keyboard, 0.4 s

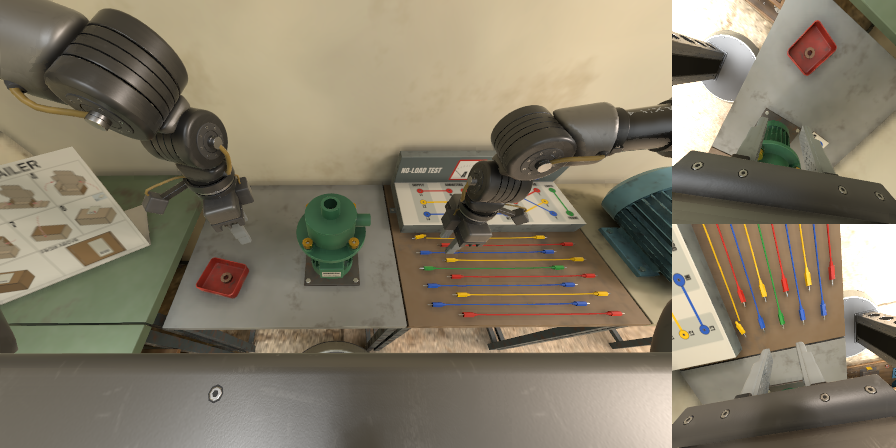R 281 486 285, 0 100 1, 0 1 -100, 34. L -190 379 256, 0 100 0, -35 0 94, 45. Base. Head 0 55. Camera 668, 0 82 57, 100 0 0

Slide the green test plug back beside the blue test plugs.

R> a4 r51 s3
